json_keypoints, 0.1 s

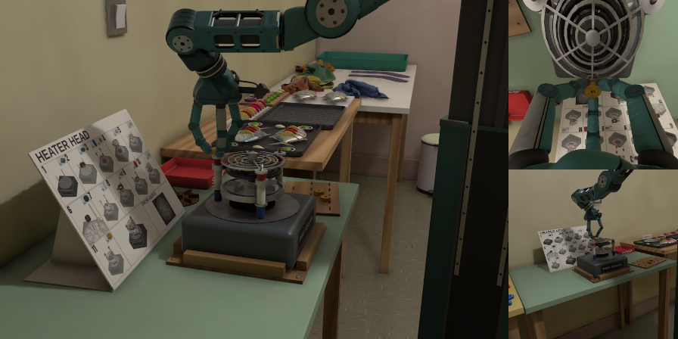R 239 -474 206, 0 1 -100, 97 -25 0, 22, tips 0 -20 152, 15 9 153, -17 10 152. Base. Camera 1165 191 517, -81 -51 -30, -53 85 1
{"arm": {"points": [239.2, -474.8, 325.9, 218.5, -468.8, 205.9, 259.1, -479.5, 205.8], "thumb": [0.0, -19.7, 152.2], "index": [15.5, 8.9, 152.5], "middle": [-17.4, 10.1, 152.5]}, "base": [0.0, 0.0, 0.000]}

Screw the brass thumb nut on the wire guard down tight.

{"arm": {"points": [238.2, -474.1, 325.5, 216.3, -472.7, 205.6, 259.7, -475.2, 205.5], "thumb": [0.0, -21.2, 152.1], "index": [15.9, 8.6, 152.0], "middle": [-18.2, 10.4, 152.3]}, "base": [-0.1, 0.0, 0.000]}
